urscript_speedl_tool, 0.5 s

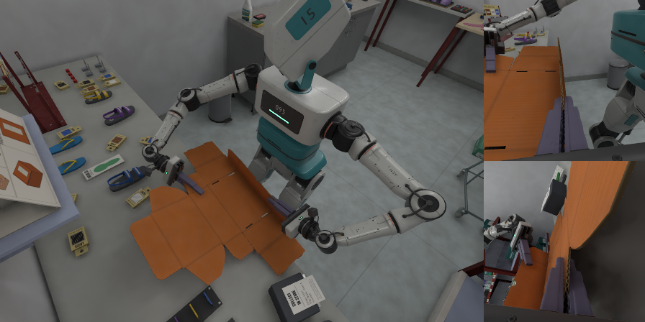R -117 833 534, 81 29 -51, -36 93 -4, 3. L 168 820 502, -57 30 76, 78 -7 62, 3. Base. Camera 1730, 5 76 65, 100 -6 0

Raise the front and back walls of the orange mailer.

speedl(in_tool([0.016, 0.051, -0.025, -0.07, 0.14, -0.91]), a=5) # right
rq_move(254) # right
speedl(in_tool([-0.007, -0.042, 0.040, 0.14, -0.26, 0.22]), a=5) # left
rq_move(255) # left
set_base([0.000, 0.000, 0.000])
